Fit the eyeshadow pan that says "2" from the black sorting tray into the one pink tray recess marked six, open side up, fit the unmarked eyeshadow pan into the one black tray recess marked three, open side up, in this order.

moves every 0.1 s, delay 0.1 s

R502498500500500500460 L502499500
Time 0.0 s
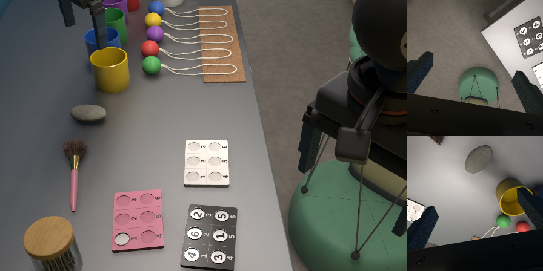C542 R444612450500600500432500573110e470574573 L543594330500600500432500573110e670557332

R503499498500500500460
R506501494500500500460
R512503487500500501460
R518506479500500501463 L501499500
R524510471499499501500
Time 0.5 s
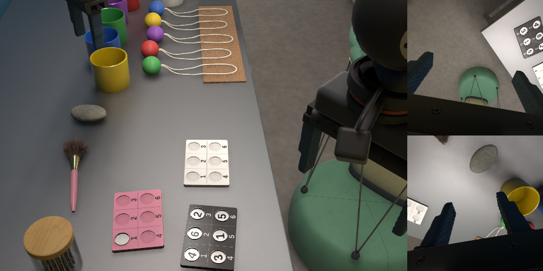C542 R447614446500600500432500573047e470575571 L544594330500600500432500573110e670557332

R529513464498498502500e496502467
R533516459497497503500e497500465
R534516459496497503500
R533517459496497503500 L502498501
R533517459496497503500
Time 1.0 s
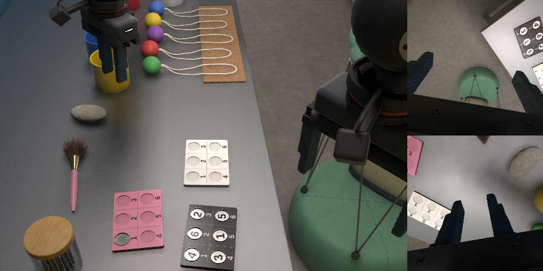C542 R462622426496600495429500570033e468575557 L543595330500600500432500573110e669557332

R533518458496497503500e499507458
R532517460496497503500e501505459
R533519459496497504500e502507457
R532521460496497504500e503510457
R531521461495497503500e504510458
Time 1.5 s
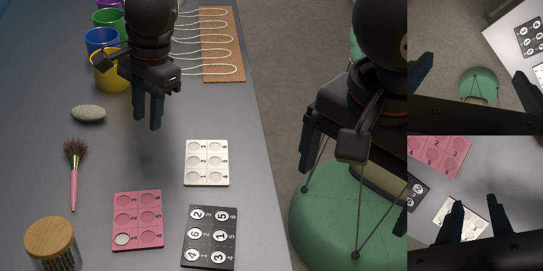C542 R478633403490599489425500567033e468576537 L544595330500600500432500573110e669557332

R532523461495497503500
R530525462496497503500
R529527464496497503500
R525527468496498503500
R520526476
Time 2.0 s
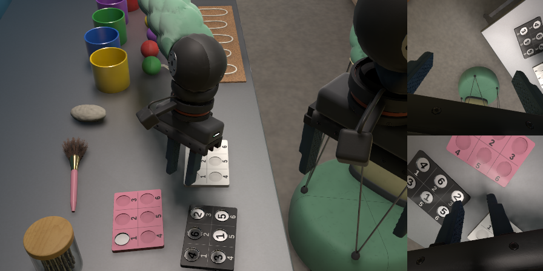C542 R494647382485597481422500562033e471581517 L544595330500600500432500573110e670557332

R513521485499499501500
R507516493
R503510497499500500500
R502507499
R501505501e502504493
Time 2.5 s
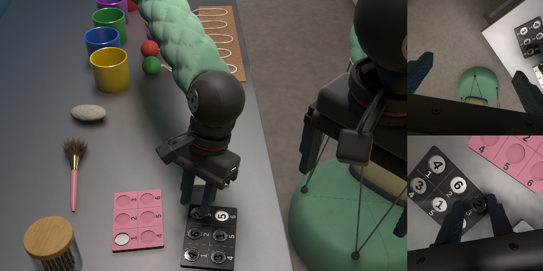C542 R499657375484597480421500562033e472586507 L544594330500600500432500573110e670557332

R501503501e502504493
hold
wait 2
L500498502
hold
R500498503
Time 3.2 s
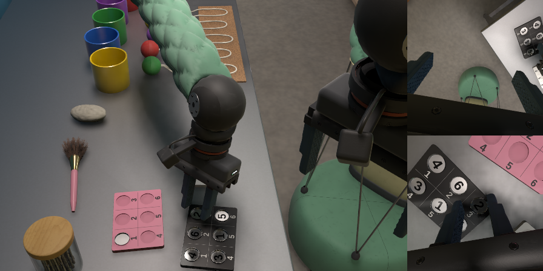C542 R499658375484597480421500562033e473587507 L544595330500600500432500573110e670557332

R500497503
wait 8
R501499501
hold
hold
hold
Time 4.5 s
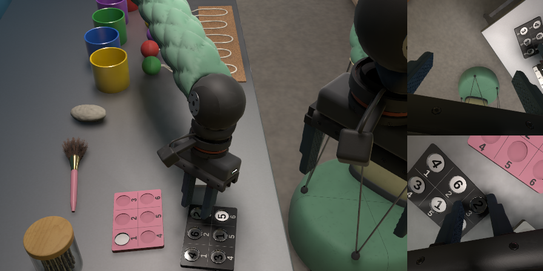C542 R499658376484597480421500562033e473587507 L544594330500600500432500573110e670557332

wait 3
R500499501
R500502502
R499504502
R499505502
R500504502
R500503502
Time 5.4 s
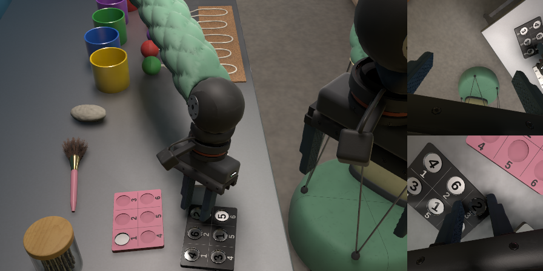C542 R499660376484597480421500562033e472588507 L544594330500600500432500573110e670557332

R500503501
R500502501
R500501502
R500500502
R500501501
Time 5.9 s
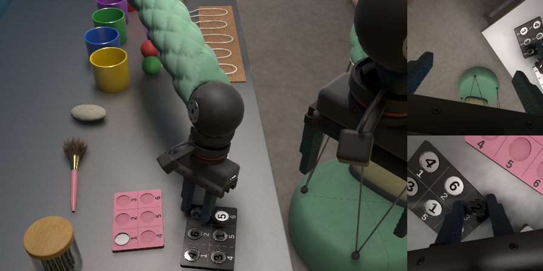C542 R499662376484597480421500562033e472589507 L544594330500600500432500573110e670557332

hold
R500499501
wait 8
R500499501500500500487
hold
hold
hold
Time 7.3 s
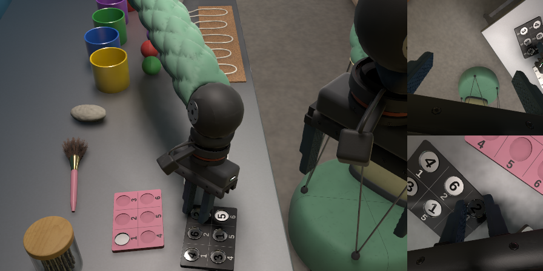C542 R499663376484597480421500562025e472589507 L544594330500600500432500573110e670557332

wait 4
R500494502
R499488502
R492481505
R482480508
R467485514
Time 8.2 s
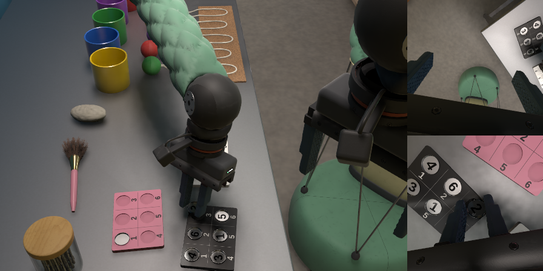C542 R496657377484597480421500562025e472587508 L544595330500600500432500573110e670557332

R457493517
R456499517
R466503513
R478506509
R489508505
